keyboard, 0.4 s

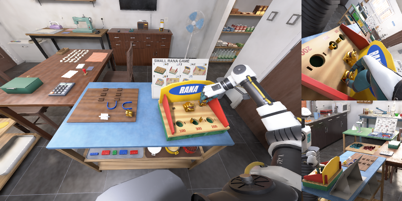R 348 458 443, -6 98 19, -99 -3 -13, 10, tips 17 28 124, 16 62 126, 7 45 62, -10 43 56, -22 42 51. Base. Head -17 41. Camera 1375, 2 72 70, 100 -2 0

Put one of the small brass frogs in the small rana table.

> d2 f8 x10
